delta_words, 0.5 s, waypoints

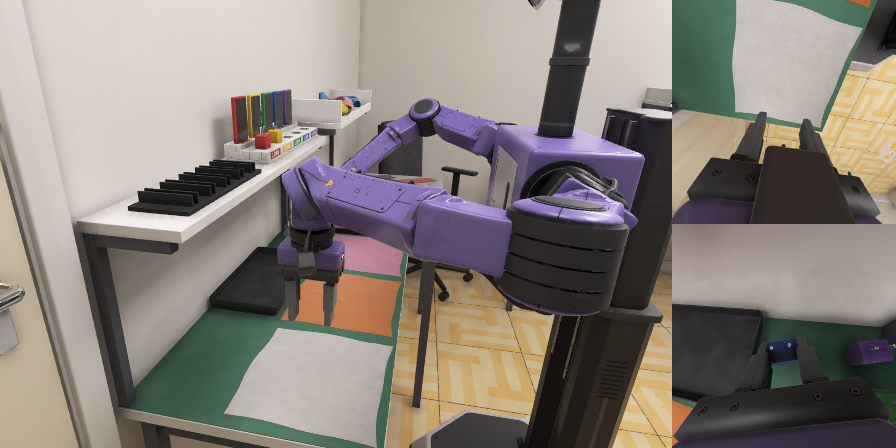R -136 471 1181, -70 71 -6, -8 0 100, 35. L -34 372 576, -1 100 0, 98 1 -21, 48. Base. Camera 1254, 1 35 94, 100 -2 0

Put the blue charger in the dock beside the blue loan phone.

R right 142 up 106 near 28 cw 3 close 10 L right 0 B500500500
